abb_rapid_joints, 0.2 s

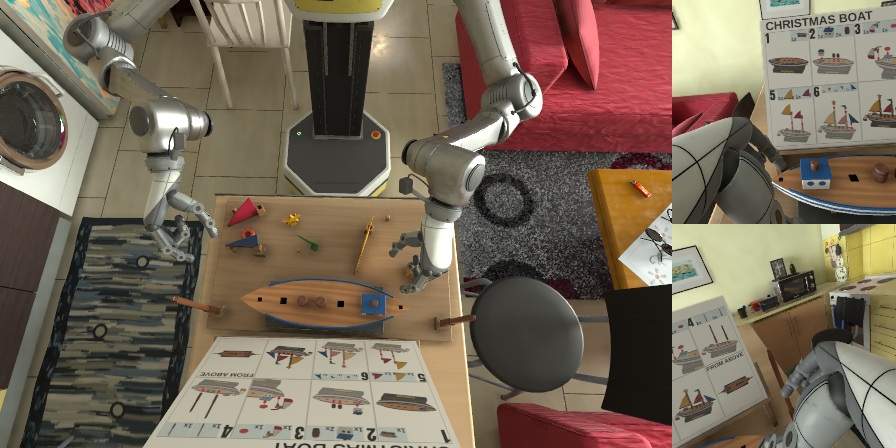R joints 44 60 -44 113 27 -60 122, 751 -255 1123, 49 59 -64, 77 -64 -1, 29, tips 14 20 134, 17 82 135, 7 47 80, -11 43 71. L joints 50 37 -38 98 34 -72 79, 781 138 1064, 16 -45 -88, -96 -29 -3, 38, tips 12 -13 134, 16 -88 136, 7 -47 80, -11 -43 71. Torso joints 782. Base. Camera 931 9 1767, -33 0 -94, -2 100 0
T_ROB_R: MoveAbsJ [44.4,60.5,-43.7,112.9,26.6,-60.0,122.4], vmax, fine, tool0;
T_ROB_R: g_MoveTo 28.6;
T_ROB_R: Set_thumb [13.5,19.7,133.7];
T_ROB_R: Set_index [16.6,81.8,135.0];
T_ROB_R: Set_middle [6.9,47.2,80.1];
T_ROB_R: Set_ring [-10.7,43.2,71.2];
T_ROB_L: MoveAbsJ [50.2,36.7,-37.5,97.7,33.9,-72.4,78.6], vmax, fine, tool0;
T_ROB_L: g_MoveTo 38.2;
T_ROB_L: Set_thumb [12.5,-13.2,133.7];
T_ROB_L: Set_index [16.1,-88.4,135.6];
T_ROB_L: Set_middle [7.1,-46.8,79.9];
T_ROB_L: Set_ring [-10.8,-43.4,71.0];
Set_torso [782.5];
Set_base [0.0,0.0,0.0];

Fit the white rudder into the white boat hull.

T_ROB_R: g_MoveTo 29.0;
T_ROB_R: Set_thumb [14.0,20.4,133.8];
T_ROB_R: Set_index [16.6,81.2,135.4];
T_ROB_R: Set_middle [6.9,47.5,79.9];
T_ROB_R: Set_ring [-10.7,43.7,70.6];
T_ROB_L: MoveAbsJ [50.6,39.9,-37.1,97.0,43.1,-68.1,67.4], vmax, fine, tool0;
T_ROB_L: Set_thumb [12.3,-13.3,133.7];
T_ROB_L: Set_index [16.1,-88.7,135.6];
T_ROB_L: Set_middle [7.1,-46.8,80.0];
T_ROB_L: Set_ring [-10.8,-43.3,70.3];
